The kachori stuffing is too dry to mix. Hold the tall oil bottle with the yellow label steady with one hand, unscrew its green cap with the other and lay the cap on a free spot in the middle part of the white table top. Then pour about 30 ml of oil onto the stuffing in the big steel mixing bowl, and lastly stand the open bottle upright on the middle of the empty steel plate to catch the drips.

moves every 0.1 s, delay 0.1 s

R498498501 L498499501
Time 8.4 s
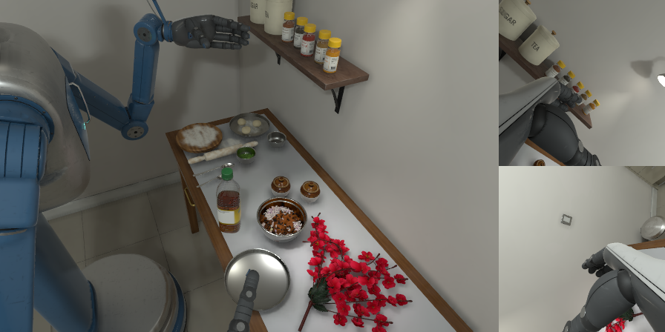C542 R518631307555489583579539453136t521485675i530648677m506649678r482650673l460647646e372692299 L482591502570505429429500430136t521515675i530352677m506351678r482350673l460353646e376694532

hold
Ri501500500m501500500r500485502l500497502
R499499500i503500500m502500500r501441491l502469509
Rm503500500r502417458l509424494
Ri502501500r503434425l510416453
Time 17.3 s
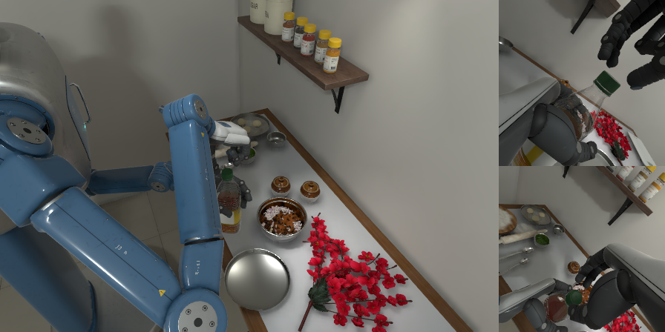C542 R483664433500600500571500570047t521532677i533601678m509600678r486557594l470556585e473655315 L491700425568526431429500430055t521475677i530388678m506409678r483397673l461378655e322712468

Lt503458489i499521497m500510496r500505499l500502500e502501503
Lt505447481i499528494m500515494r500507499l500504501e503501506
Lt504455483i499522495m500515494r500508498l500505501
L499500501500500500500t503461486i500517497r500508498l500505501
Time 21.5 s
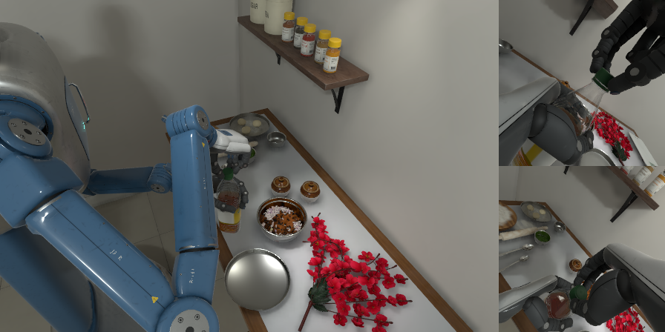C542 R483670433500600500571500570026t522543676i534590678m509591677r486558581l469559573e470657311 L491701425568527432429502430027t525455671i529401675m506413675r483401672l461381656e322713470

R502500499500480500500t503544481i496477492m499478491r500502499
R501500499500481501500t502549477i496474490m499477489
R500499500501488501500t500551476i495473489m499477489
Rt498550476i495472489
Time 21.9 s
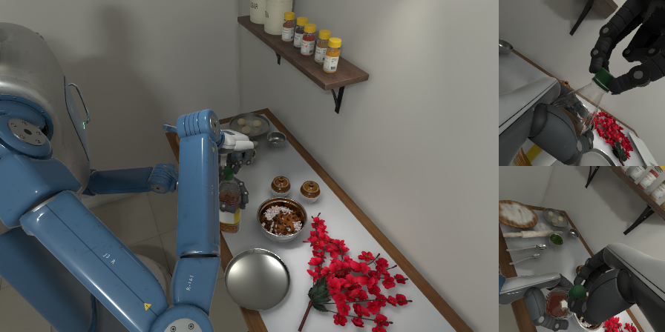C542 R484670432501600499551500586024t528544676i534590678m508589677r486560580l469559572e469653305 L491701424568527432429502429027t525455671i529401675m506413675r483401672l461381656e322713469

Rt496550477
hold
R500499500499498500500
R501499500499491500500t495549477
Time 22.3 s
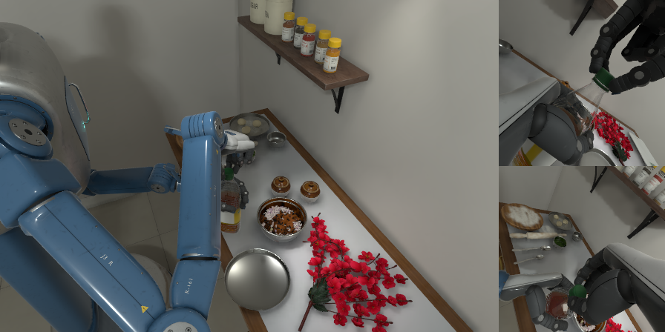C542 R484670432500600500548500588024t529545676i533591678m506588677r486561580l469559572e468652304 L491701424568527432429502429027t525455671i529401675m506413675r483401672l461381656e322713469

R502499500500485500500
R501499500500489500500t493549476
R500499500500495500500
Rt489549476m502480490
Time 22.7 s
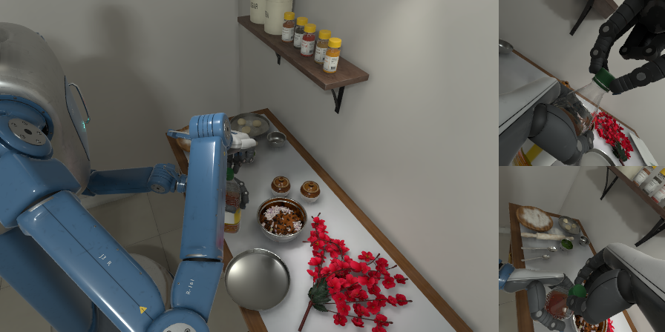C542 R485670432500600500536500593023t531545676i532591678m506587677r486561580l469559572e468650302 L491701424569527432429502429027t526455671i529401675m506413675r483401672l461381656e322712468

R500499500
R500499500500497500500
R500499500500490500500t487549476
R500499500500484499500
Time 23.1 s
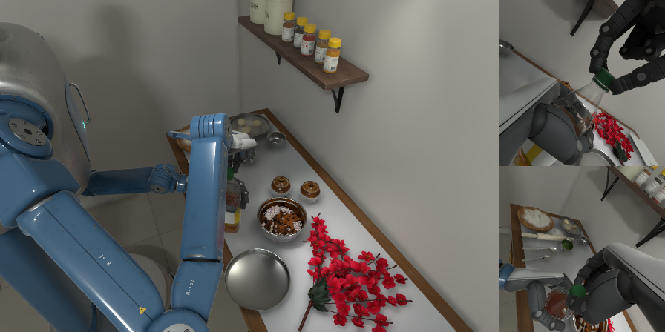C542 R485670432500600500535500594023t532545676i533591678m508587677r486561580l469559572e468650302 L491701424569527433430502429027t526455671i529401675m506413675r483401672l461381656e322712468

R500499501500487499500t484549476
hold
hold
hold
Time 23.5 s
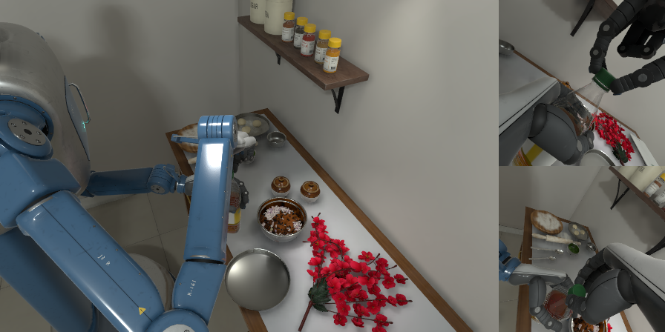C542 R485670432501600500522500597023t534545675i532592678m508587677r486561580l469559572e468649301 L491701425569527433430502428027t526456671i529401675m506413675r483401672l461381656e322712467

R499499500499489500500
R500499500499482500500t482549476m500481491
R500499501500485500500
hold
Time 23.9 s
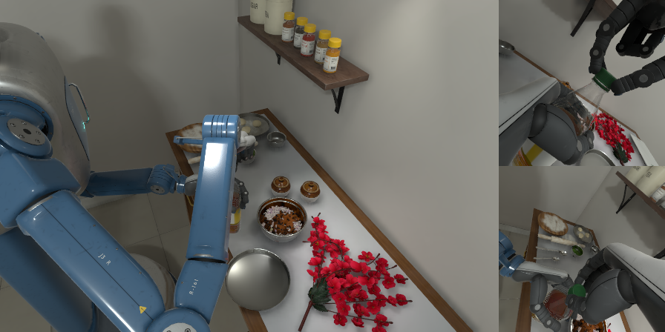C542 R485670432501600500512500599023t534545675i532592678m508587677r486561580l469559572e469648302 L491701424570527433430503428027t526456671i529401675m506413675r483401672l461381656e322712466

hold
R499499500499489500500
R499499501499482500500
R500499501500486500500
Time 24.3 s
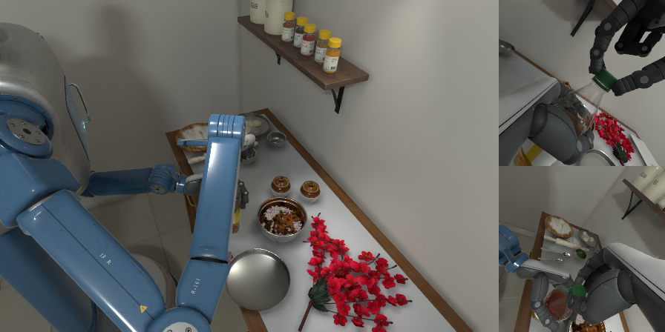C542 R485670432501600500503500600023t533545676i532592678m508587677r486561580l469559572e470648302 L491701424569527433430502428027t526455671i529401675m506413675r483401672l461381656e322712467

Rt490549476i497473489m500477489
Rt499547478i497476491m499472488
R502499500499499500500t506546479i497480492
Rt511546480i496483493
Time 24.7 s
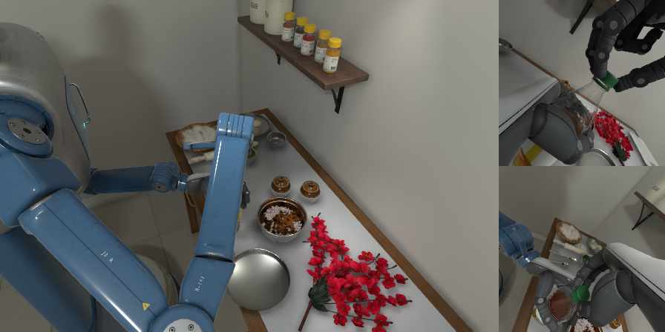C542 R484670433500600501491499600022t506546674i535584676m510594678r486561580l469559572e470648303 L492701425568527431429501430027t527454671i529400675m506412675r483401672l460381656e324713471

hold
R503499500498499499500t514544482i496485494m497474490
R501499500498492499500t514538486i497488496m498477492r499501499
R500499500498483499500t514532490i497491497m498480493
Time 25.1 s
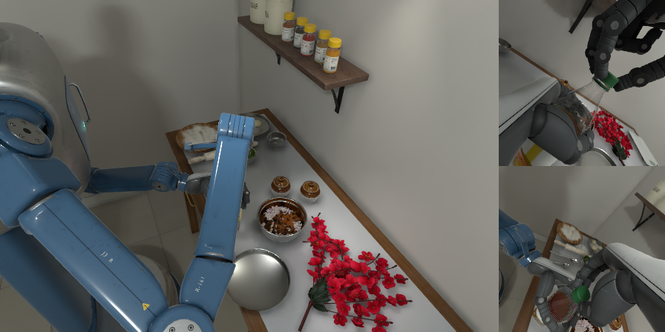C542 R484670432500600501489499599022t505546674i534583676m510594678r486561580l469559572e470648303 L492701425567527431428501431027t527454671i529400675m506412675r483401672l460381656e324713472

R500500500498471499500t513529491i497491497m499482494
R501500501499460500500t510523493i497493497m498484494r500501499l500501499
R501499501499453500500t507520494i498492497m499485495
R501499502498450500500t505521494m499486496
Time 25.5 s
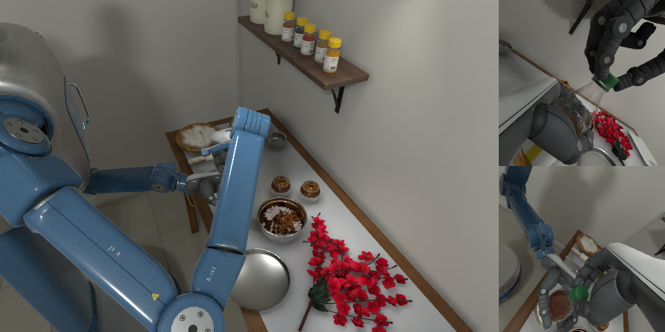C542 R484670432501600501451499587026t515544675i534588677m510593678r485561579l469560572e475649311 L491701424568527431428502430027t526455671i529400675m506412675r483401672l460381656e323713471

R500499502498449500500t504521494l501499500
R500499502497450500500
R499499501497455499500
R499499501497462499500e517491539
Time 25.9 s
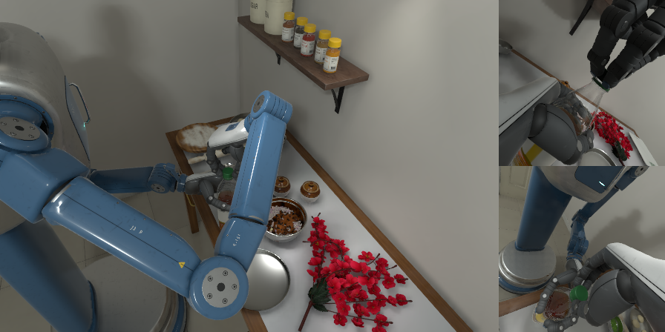C542 R484670432500600502405499532026t518542676i534588677m509592678r486562579l469559571e484649331 L491701425568527432429502430027t526455671i529400675m506412675r483401672l460381656e322713469

R499499501498466500500t504523493m500488496l500500501e520472525
R500499501498467500500e524453517
R500499500498467499500e524444514
R499499500498468499500t503522493m500489496e521444515
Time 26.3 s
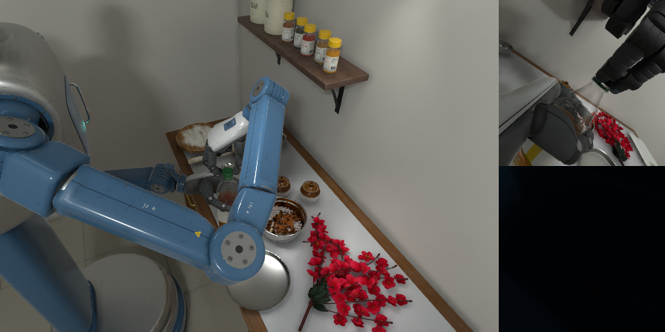C542 R484670432500600501402500479026t520542676i534588677m509591678r486562579l468559572e493638342 L491701424568526432429503430027t526455671i529400675m506413675r483401672l460381656e322712469

R499499500499477500500t501511498i499495499m500495499e515455513
R499499501499489500500t500501500i500501500m500500501e508473506
R499499500t499500500m500501500
Rt500500499i500501500m500501500
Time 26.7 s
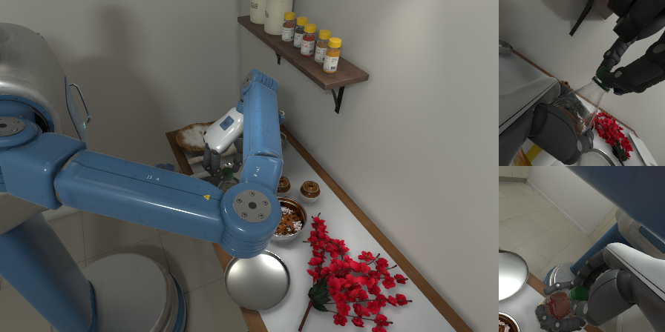C542 R484670432500600500415500447028t520540677i534589677m509591678r486562579l468559572e499620346 L491701424568527432429503430027t526455671i530400675m506412675r483401672l460381656e322713469

R499499500500501500500i500501500m500501500
R499499501t500500499i500502500m500502500
Rt501496500i500506500m500506500r500499501l500499501
Rt502493500i500508500m500507499r500497506l501497504
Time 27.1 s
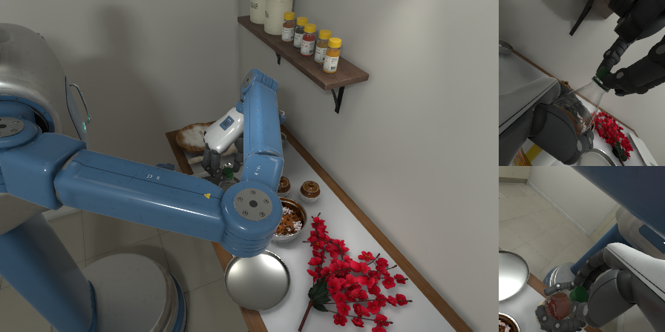C542 R484670432500600500415500448032t519538676i534590677m509593678r486562579l468559572e499619346 L491701424568527432429502430027t526455671i530400675m506412675r483401672l460381656e322713469

Ri500507501m500505500r500498505l502497508
Rt501498500r500498508l501500505
Ri499502500r500500506l501500503
Ri499501500r500501505l501500502
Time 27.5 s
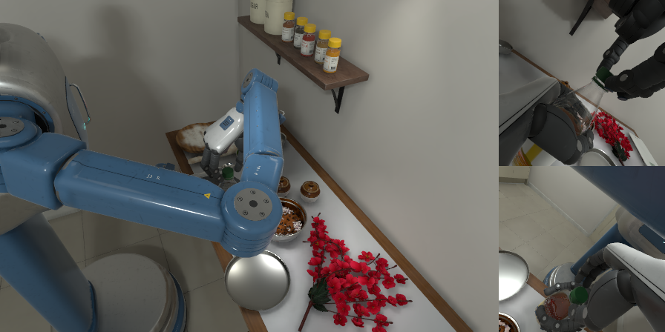C542 R484670432500600500415500448046t521532676i534599678m509600678r486559586l469556579e499619346 L491701425568527432429502430027t526455671i530400675m506412675r483401672l460381656e322713469

Rr500500503l500500502
Rr500500502l500500502
Rr500499502l500500502
Rr500499502l501500502
Rl501500502
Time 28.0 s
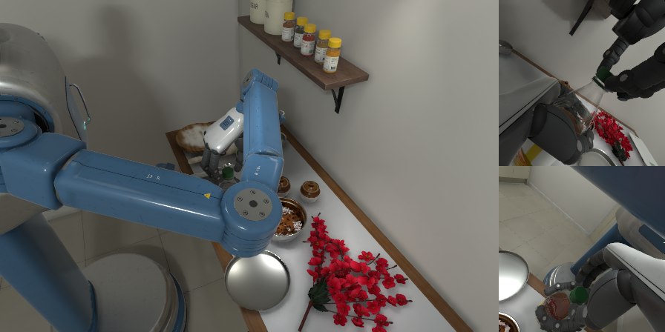C542 R484670432500600500415500448046t521533676i533600678m509600678r486558592l469556582e499619346 L491701425568527432429502430027t526455671i530400675m506412675r483401672l460381656e322713469

R499499501500514500500r500499501l501499501e499493488
R499499501500537500500l501499501
R500499499501552500500e489496453
R499500498501556500500
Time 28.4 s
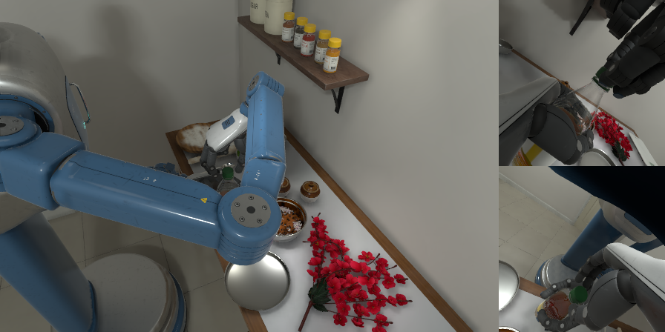C542 R484670433501600498402501480046t521533676i533600678m509600678r486557594l470556584e498618340 L491701425568526432429502430027t526455671i530400675m506412675r483401672l460381656e322713469

R499498499502557500500
R499498500503557500500e475496439
R499498500503553500500
R499498500503547501500
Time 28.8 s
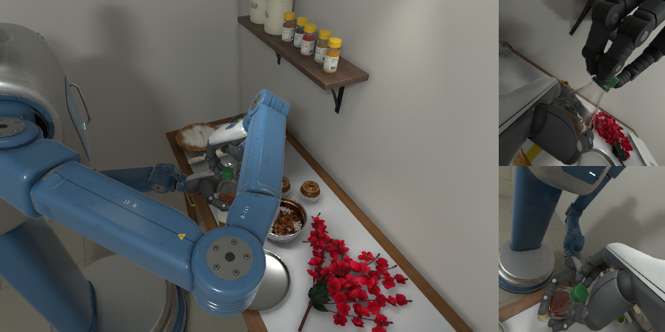C542 R485670432501600497419503559046t521533676i533600678m509600678r486557594l470555584e491616317 L491701425568527432429502430027t526455671i529400675m506412675r483401672l460381656e322713470

R499499500503543500500
R499499501503539500500
R498499501503535499500e481492469
R498499500502533499500
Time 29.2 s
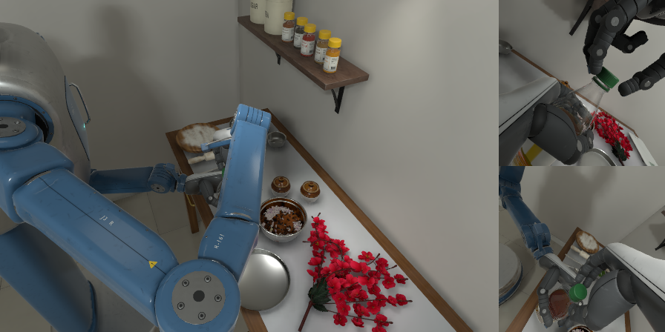C542 R485670432499600498468502595046t521533676i533600678m509600678r486557594l470555584e482614301 L491701425568526432429502430027t526455671i530400675m506412675r483401672l460381656e322713470

R498499500502533499500
R498499501502532499500e489507488
R498499501501532499500e492520494
R498500501500533499500t500501501i500498500m500498500e496528502
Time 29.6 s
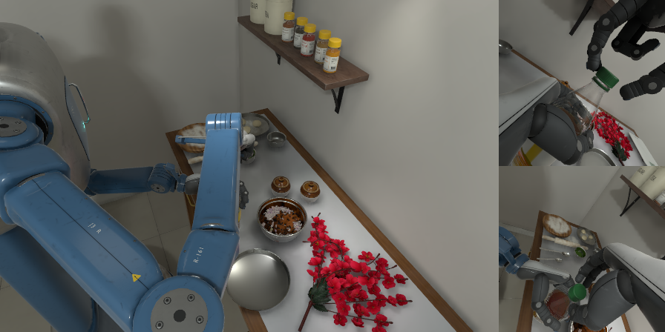C542 R484670432499600499516501599046t521533676i533600678m509600678r486557594l470555584e477613294 L491701425568527432429502430027t526455671i529400675m506412675r483401672l460381656e322713470

R498500501500535499500t500504501i500495500m500495500e499536510
R499499501500537499500i500495500m500495500e504535518
R499499501500534499500t500506500i500495500m500495500
R500499501499520498500t500506500i500499500m500495500
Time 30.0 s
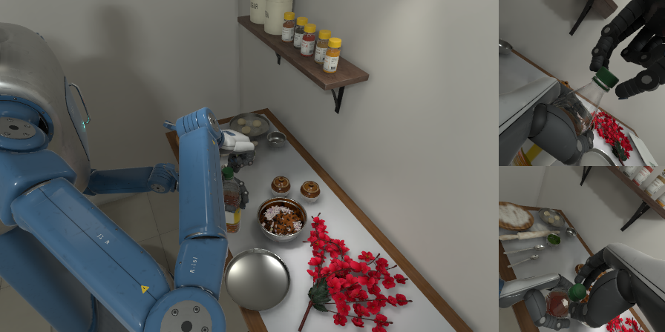C542 R484670432499600501563500577038t521536677i534595678m509595678r486557594l470555584e476626297 L491701425568527432429502430027t526455671i530400675m506412675r483401672l460381656e322713470

Rt500506500m500495500
Rt500505500i500501500m500495500
Rt500502500i500499500m500499500
Rt500508497i500495499m500496498r500500498l500500499
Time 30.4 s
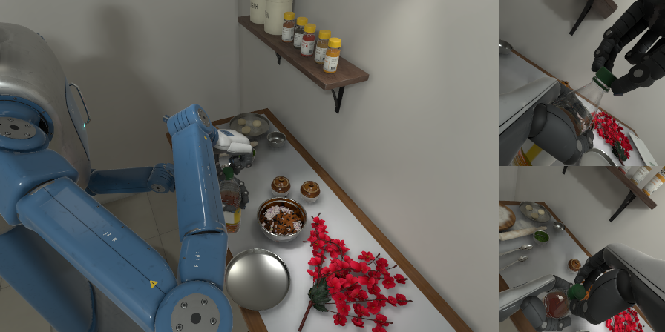C542 R484670432500600500572500570030t521541677i534595678m509591679r486557594l470555584e478629301 L491701425568527432429502430027t526455671i530400675m506412675r483401672l460381656e322713470

R499499501500495500500t501516495i499491498m500493497r500500496l500500496
R499499501500481500500t501520494i499490497m500490496r500500496l501501496
R498499501499468500500t501520494i498490497r500500496l501501496e492476478
R498499500500463501500t502521494i498489497m499490496r500500496l501501497e495463481
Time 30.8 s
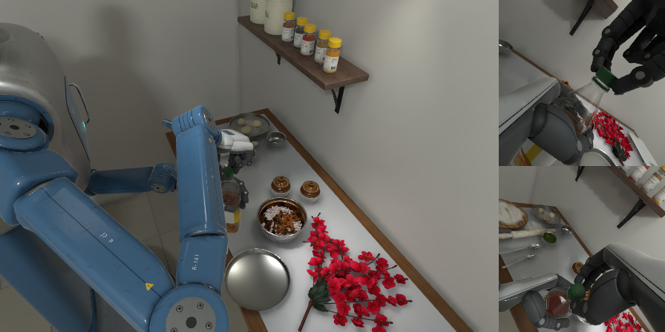C542 R484670432501600499557500582027t521543676i534593678m509590678r486557590l470556580e477627299 L491701425568526432429502430027t526455671i529400675m506412675r483401672l460381656e322713470

R499498500501465501500r500501496l501501497e497463484
R500498500502467501500r500501496l500501497e499474493
R499498501501468501500r500501496l500501497
R499498500501468502500
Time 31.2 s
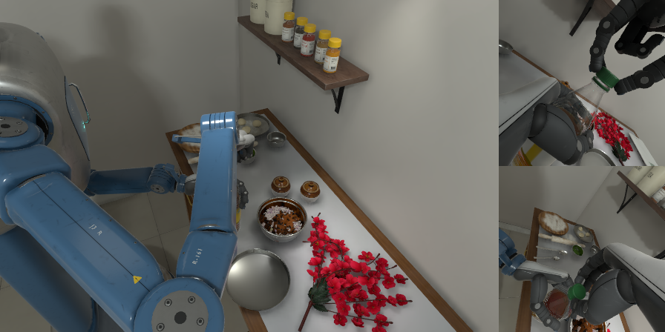C542 R485670432502600499509501600027t521544676i533594678m508589677r486558585l470558576e477614294 L491701425569526432429503429027t526455671i530400675m506412675r483401672l460381656e322713469

R499498500501467502500r499501497l500501497
R499498500500467501500e512502517
R498498501499464501500r499502498l500501498e517500523
R498498500499461501500
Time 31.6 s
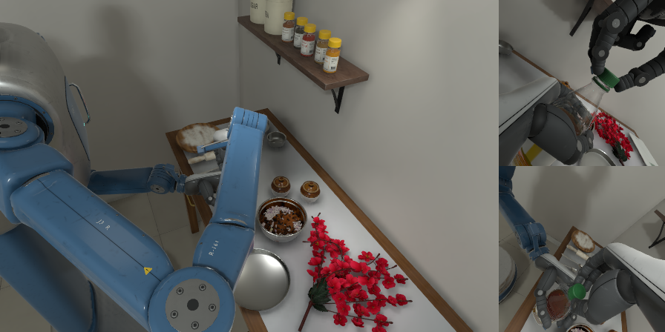C542 R485670432501600500460500592027t521544676i533594678m508590678r486559581l469559573e480614298 L491701424569527432429503429027t525455671i530400675m506412675r483401672l460381656e322713469

R498498500499458501500
R498498500498452500500r500502499e525506547
R498498500498447500500
R499498500497445500500
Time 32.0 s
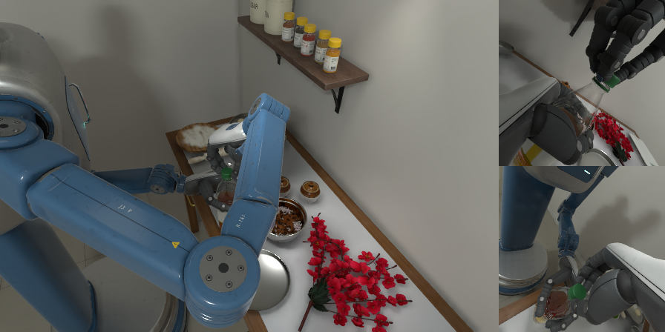C542 R485670433501600502412500547027t520544676i533593678m508590678r486561580l469559572e489617313 L491701424569527433430503429027t525455671i530401675m506413675r483401672l460381656e321712468

R499499500497444499500e522502561
R499499500497444498500
R499499499496446498500e515494555
R499498499496465499500
